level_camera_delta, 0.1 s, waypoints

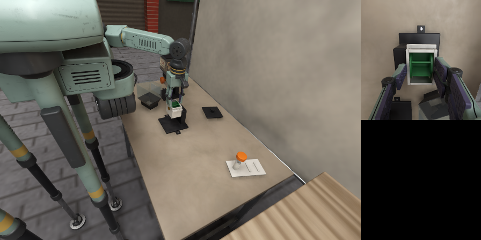R 20 454 671, 0 100 0, -89 0 -45, 50. Base. Camera 608, 7 65 76, 99 -10 0

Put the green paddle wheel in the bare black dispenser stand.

R499495500500500499540 B500500500
